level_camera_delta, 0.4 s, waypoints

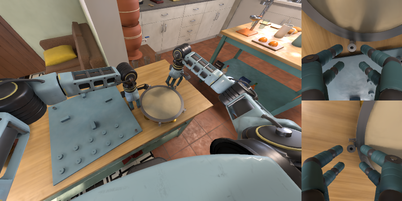R 151 485 476, -1 100 0, -76 0 -65, 30, tips 18 -23 132, 19 23 131, -19 22 131, -19 -22 131. L -96 485 318, 0 100 0, 38 0 -93, 30, tips 18 23 131, 19 -24 131, -19 -23 131, -19 22 131. Base. Head -18 54. Camera 553, 0 82 58, 100 0 0

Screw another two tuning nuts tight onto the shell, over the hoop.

R471477469500444500501t500500500i500500500m500500499r500499500 L452477475500434500499t500501500i500500500m500500500r500500500 B500500500
